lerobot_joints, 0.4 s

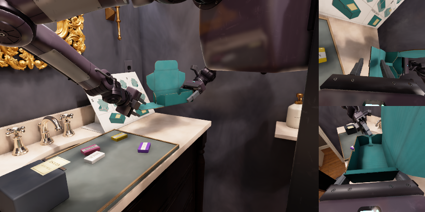R joints 77 44 -105 69 -32 53 -141, 560 -119 150, -7 86 -50, 100 8 0, 105. L joints 68 61 -106 104 0 3 -41, 541 115 132, 52 -69 -50, 5 -57 82, 50. Torso joints 911. Base. Camera -221 409 344, 86 -44 -24, -46 -89 -3
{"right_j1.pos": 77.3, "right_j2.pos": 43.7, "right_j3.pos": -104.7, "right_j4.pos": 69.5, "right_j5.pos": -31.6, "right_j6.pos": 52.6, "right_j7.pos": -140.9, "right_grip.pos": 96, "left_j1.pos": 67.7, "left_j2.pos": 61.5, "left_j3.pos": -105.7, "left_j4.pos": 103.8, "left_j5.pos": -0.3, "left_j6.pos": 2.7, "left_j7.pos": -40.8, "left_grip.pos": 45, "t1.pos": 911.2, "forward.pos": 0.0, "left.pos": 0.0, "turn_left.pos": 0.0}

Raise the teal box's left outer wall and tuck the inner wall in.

{"right_j1.pos": 77.1, "right_j2.pos": 43.7, "right_j3.pos": -104.7, "right_j4.pos": 69.5, "right_j5.pos": -31.4, "right_j6.pos": 52.6, "right_j7.pos": -141.0, "right_grip.pos": 91, "left_j1.pos": 70.7, "left_j2.pos": 55.2, "left_j3.pos": -106.7, "left_j4.pos": 104.8, "left_j5.pos": -4.3, "left_j6.pos": -6.4, "left_j7.pos": -39.0, "left_grip.pos": 45, "t1.pos": 912.5, "forward.pos": 0.0, "left.pos": 0.2, "turn_left.pos": 0.0}
